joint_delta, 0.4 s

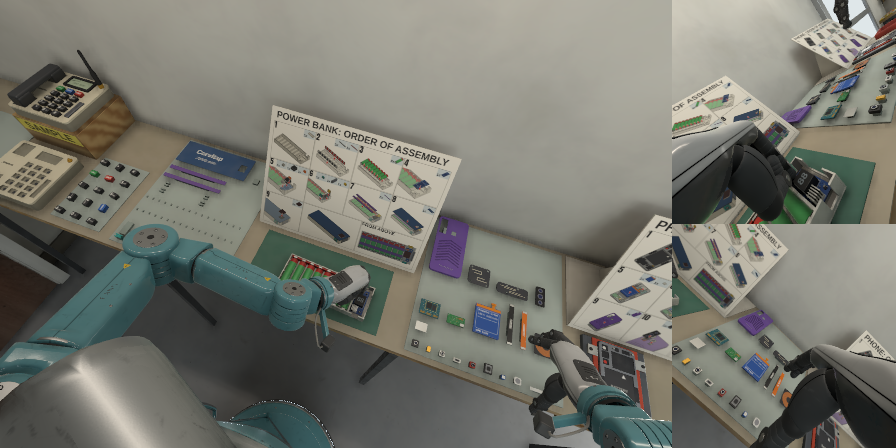R joints 8 59 36 130 67 -100 19, 399 -430 1007, 0 0 -100, 100 0 0, 96, tips 15 -12 123, 21 106 124, 4 106 125. L joints 77 16 -89 112 16 -68 76, 479 -95 895, 24 -25 -94, -82 47 -33, 0, tips 21 -44 80, 18 -47 124, 6 -43 74. Torso joints 253. Base. Camera 202 -95 1620, 50 13 -86, 33 -94 5

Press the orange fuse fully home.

Rt500500500 L527532504502562580433500t500500500i500499501m500500500 B500500500
